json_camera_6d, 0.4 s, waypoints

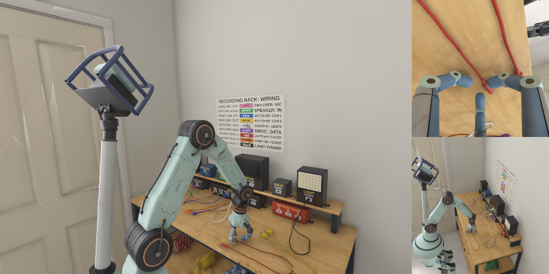R 145 471 957, -4 96 26, -99 -8 14, 28, tips 0 -23 132, 18 11 131, -19 11 131. Base. Camera 628, -5 -99 -15
{"arm": {"position": [0.145, 0.471, 0.957], "rotation": [-0.160, 0.251, -0.955, -0.986, -0.085, 0.143], "gripper": 0.028, "thumb": [0.000, -0.023, 0.132], "index": [0.018, 0.011, 0.131], "middle": [-0.019, 0.011, 0.131]}, "base": [0.000, 0.000, 0.000]}

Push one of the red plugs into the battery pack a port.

{"arm": {"position": [0.145, 0.483, 0.959], "rotation": [-0.160, 0.251, -0.955, -0.986, -0.082, 0.144], "gripper": 0.031, "thumb": [0.000, -0.024, 0.132], "index": [0.020, 0.012, 0.132], "middle": [-0.021, 0.011, 0.133]}, "base": [0.000, -0.001, 0.000]}
